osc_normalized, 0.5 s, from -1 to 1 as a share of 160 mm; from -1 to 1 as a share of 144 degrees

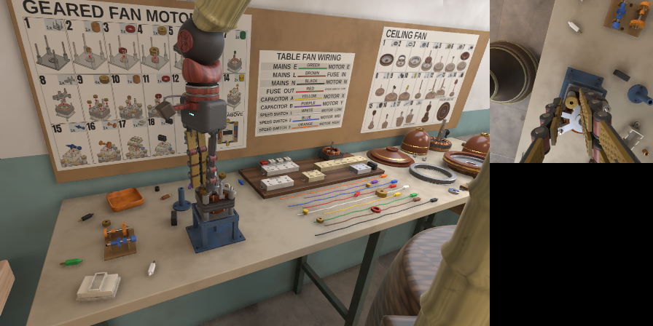R 351 450 181, 0 0 -100, 71 70 0, 25. Camera -174 368 459, 91 -1 -41, 1 -100 4

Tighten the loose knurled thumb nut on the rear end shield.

[0.002, -0.001, -0.002, 0.000, 0.000, 0.396, 0.62]
